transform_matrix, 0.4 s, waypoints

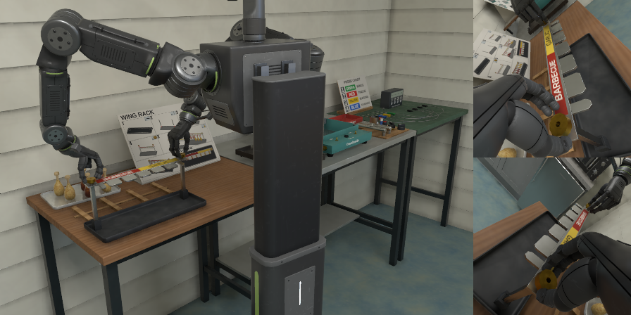R 393 86 1040, 0 0 -100, -29 96 0, 19, tips 11 22 104, 20 54 106, 5 54 105, -8 34 52, -17 33 47. L 337 422 1042, 0 0 -100, -44 90 0, 36, tips 13 -15 105, 20 -63 105, 5 -64 105, -9 -34 52, -18 -33 47. Base. Camera -999 740 1534, 80 -51 -32, -54 -84 -2
right matrix: -0.958 -0.287 0.000 0.393 -0.287 0.958 -0.001 0.086 0.000 -0.001 -1.000 1.040; gripper: 0.019; thumb: 0.011 0.022 0.104; index: 0.020 0.054 0.106; middle: 0.005 0.054 0.105; ring: -0.008 0.034 0.052; little: -0.017 0.033 0.047
left matrix: -0.900 -0.435 -0.002 0.337 -0.435 0.900 0.002 0.422 0.000 0.003 -1.000 1.042; gripper: 0.036; thumb: 0.013 -0.015 0.105; index: 0.020 -0.063 0.105; middle: 0.005 -0.064 0.105; ring: -0.009 -0.034 0.052; little: -0.018 -0.033 0.047
base: 0.000 0.000 0.000

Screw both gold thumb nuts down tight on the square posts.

right matrix: -0.937 0.350 0.002 0.393 0.350 0.937 0.006 0.085 0.000 0.006 -1.000 1.041; gripper: 0.005; thumb: 0.015 0.044 0.097; index: 0.018 0.042 0.102; middle: 0.005 0.045 0.101; ring: -0.008 0.034 0.049; little: -0.017 0.033 0.045
left matrix: -0.433 -0.901 -0.003 0.336 -0.901 0.433 -0.001 0.424 0.003 0.002 -1.000 1.043; gripper: 0.037; ring: -0.009 -0.034 0.055; little: -0.018 -0.033 0.050
